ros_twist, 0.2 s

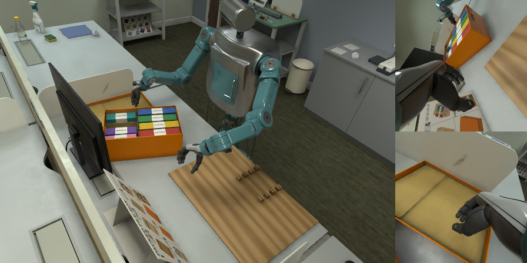R 541 -326 827, 35 22 -91, -7 -96 -26, 15, tips 15 32 125, 21 62 125, 4 62 125. L 646 352 953, 39 1 -92, -7 100 -2, 55, tips 15 -12 124, 21 -82 125, 4 -82 125. Base. Camera 1168 1003 1862, -50 -58 -65, -79 61 7

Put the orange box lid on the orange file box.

right_twist: {linear: {x: 0.207, y: 0.131, z: 0.030}, angular: {x: 0.00, y: 0.00, z: 0.00}}
right_gripper: {position: 0.015}
right_thumb: {thumb_x: 0.000, thumb_y: 0.000, thumb_z: 0.000}
right_index: {index_x: 0.000, index_y: 0.000, index_z: 0.000}
right_middle: {middle_x: 0.000, middle_y: 0.000, middle_z: 0.000}
left_twist: {linear: {x: 0.000, y: 0.000, z: 0.000}, angular: {x: 0.00, y: 0.00, z: 0.00}}
left_gripper: {position: 0.055}
left_thumb: {thumb_x: 0.000, thumb_y: 0.000, thumb_z: 0.000}
left_index: {index_x: 0.000, index_y: 0.000, index_z: 0.000}
left_middle: {middle_x: 0.000, middle_y: 0.000, middle_z: 0.000}
cmd_vel: {linear: {x: 0.000, y: 0.000}, angular: {z: 0.00}}
